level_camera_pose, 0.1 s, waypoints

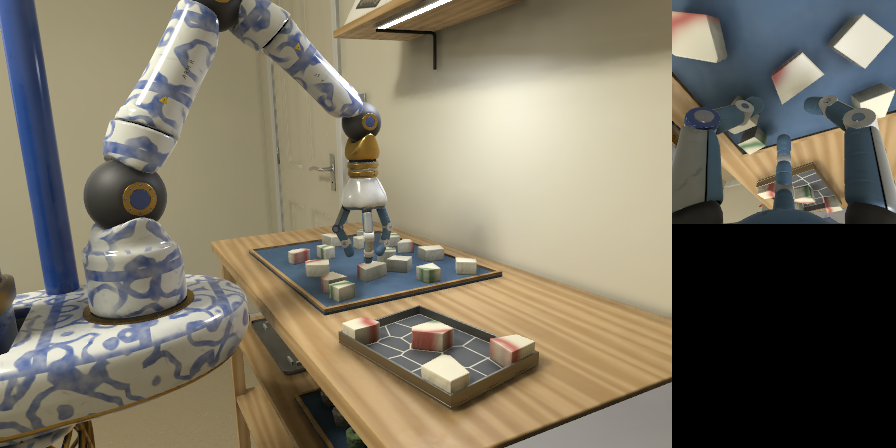R 49 239 906, 0 100 0, 89 0 -45, 51, tips 0 -34 146, 29 16 147, -29 17 147. Base. Camera 310, -1 19 98, 100 4 0
R512560477500600500589500455051t500500500i500500500m500500500 B500500500

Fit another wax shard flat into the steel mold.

R508560499500600501595500470051
